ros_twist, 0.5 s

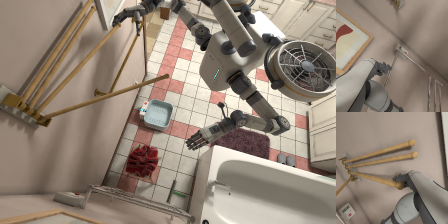R 471 -300 1588, 62 63 -47, 77 -58 25, 96, tips 15 -12 123, 22 109 123, 4 107 125, -13 107 122, -28 104 102. L 403 318 1404, 40 10 -91, -90 22 -38, 96, tips 15 12 123, 21 -106 124, 4 -106 125, -13 -107 122, -28 -104 102. Camera 704 407 2281, -26 -31 -92, -87 49 8

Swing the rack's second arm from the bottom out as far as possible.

right_twist: {linear: {x: -0.093, y: 0.148, z: -0.014}, angular: {x: -0.65, y: -0.02, z: 0.32}}
right_gripper: {position: 0.090}
right_thumb: {thumb_x: 0.000, thumb_y: 0.000, thumb_z: 0.000}
right_index: {index_x: 0.000, index_y: -0.008, index_z: 0.001}
right_middle: {middle_x: 0.000, middle_y: 0.000, middle_z: 0.000}
right_ring: {ring_x: 0.000, ring_y: 0.000, ring_z: 0.000}
right_little: {little_x: 0.000, little_y: 0.000, little_z: 0.000}
left_twist: {linear: {x: 0.054, y: 0.009, z: -0.217}, angular: {x: 0.13, y: 0.02, z: -0.46}}
left_gripper: {position: 0.096}
left_thumb: {thumb_x: 0.000, thumb_y: 0.000, thumb_z: 0.000}
left_index: {index_x: 0.000, index_y: 0.000, index_z: 0.000}
left_middle: {middle_x: 0.000, middle_y: 0.000, middle_z: 0.000}
left_ring: {ring_x: 0.000, ring_y: 0.000, ring_z: 0.000}
left_little: {little_x: 0.000, little_y: 0.000, little_z: 0.000}
